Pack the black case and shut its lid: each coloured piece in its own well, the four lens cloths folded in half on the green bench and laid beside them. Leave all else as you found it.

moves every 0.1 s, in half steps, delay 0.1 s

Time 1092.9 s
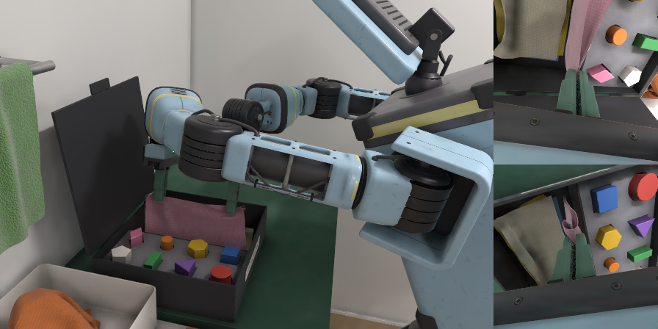C523 R498622467493596474478473406003e554570537 L455620476494596474479473406003e488564420

R502524499 L499526498
R503528501 L498528501
R502530504502500499500 L500528504503500501500
R504530507505500497500 L500530509504500500500
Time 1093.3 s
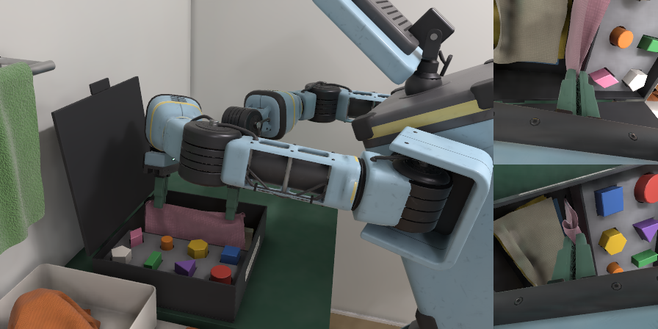C523 R498627467494596473479472406003e554574537 L455626476494596474478473406003e487567420

R505528511507500496500 L502528513506500499500
R505526515507500496500 L504526518509500500500
R505526520508500498500 L505526520509500500500
R506526522508500498500 L503526521508500498500
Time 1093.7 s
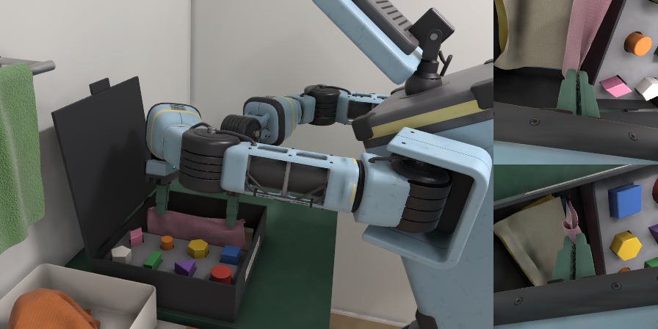C523 R499632470495598478478478405003e554575537 L456631479495598479478478405003e487570420

R508526521508500498500e499498503 L503526521508500498500
R507524519508500498500 L503522521509500500500e501508502
R507524519510500497500 L505522520511502499500e500506500
R507524519509500496500 L506522522510502497500
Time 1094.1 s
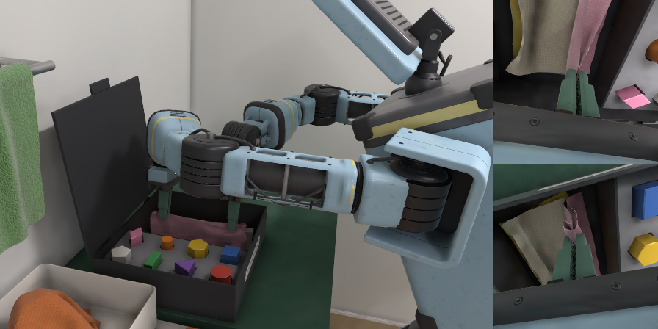C523 R500637474496599484478484404003e554575538 L457636484496599485478485404003e487573421

R508524521509498496500 L506524522510500497500
R506522522510498497500 L504522522508500498500
R506522522510500497500 L503520521509500500500
R506522522508500498500 L504520522509500500500
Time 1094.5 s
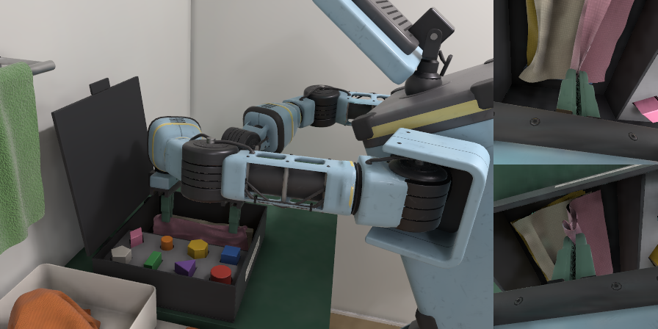C523 R501642479498600491478491403003e554576538 L458640488498600491477491403003e488576422

R507520523508500498500 L504520522508500498500
R507518523507500496500 L505518524508500498500
R507516523505500497500 L507516523508500498500
R507516523505500497500 L506514522506500499500
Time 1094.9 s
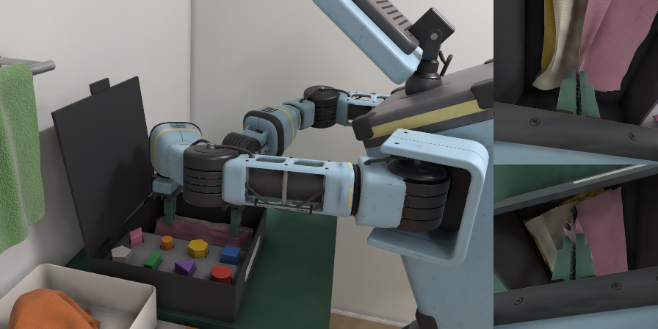C523 R502645483500600496478496402003e555577539 L459644493499600497478497403003e488579424

R505512520506500499500 L503512521504500500500
R503510516 L503510516504500500500
R503506512502500499500 L503506510
R503504505 L500504504
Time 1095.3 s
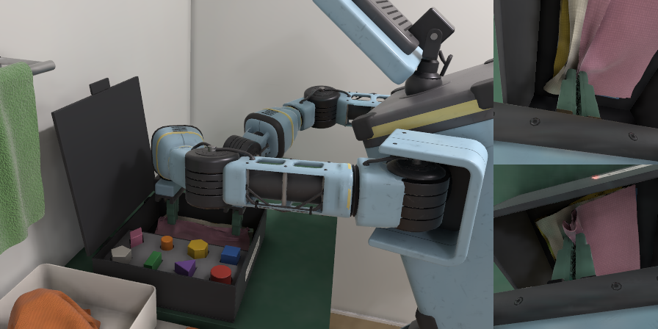C523 R503648487500600499478499402003e555577541 L460646496500600500478500403003e489580426

L499502503
hold
hold
R502496504503502501513 L501496506500500500513
R503492510503502501517 L503492512502500499518
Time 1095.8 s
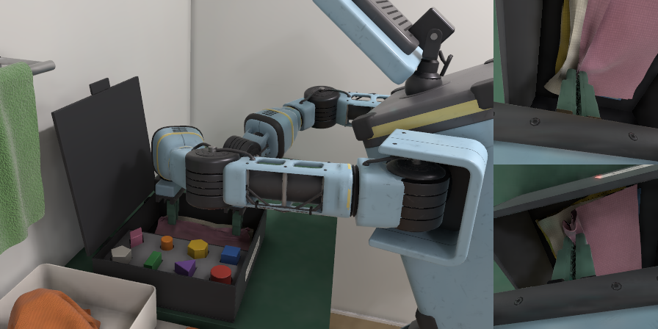C523 R503648487500600499478499402003e555577541 L460647497500600500478500403003e489580427

R504490513 L504490513
R503490514 L503490512
R501490511 L503488512
R502488508 L502488508
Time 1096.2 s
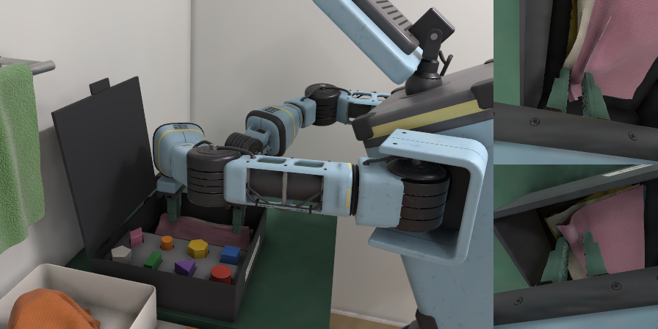C523 R503646490500600500477500403020e556575543 L461644499500600501477501403021e489579429

R502484504 L503484505
R502480504 L501480502
R501474502 L501474502
R498470501 L500470500e498478501
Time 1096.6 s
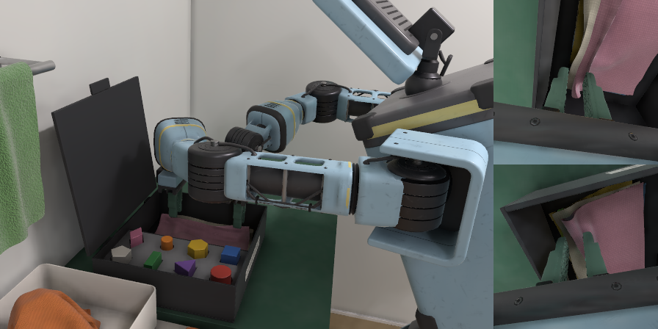C523 R504642491500600500477500403020e557573544 L461641500500600501477501403021e489578429

R500464500 L500464500
R500458500 L500460500
R500456500 L500456500
R500458500 L500456500
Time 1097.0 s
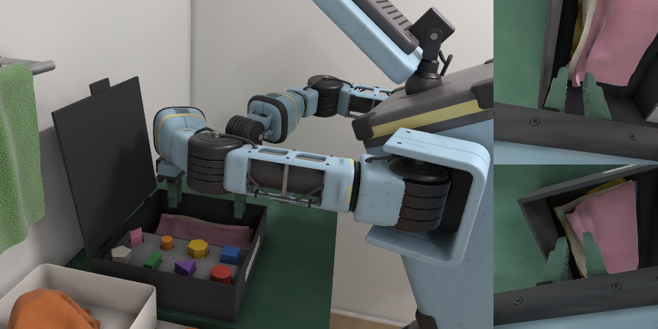C523 R503634491500600500477500403020e557568545 L461633501500600501477501403021e489573429

R500460500 L500460500
R500466500 L500468500
R500480500 L500480500
hold
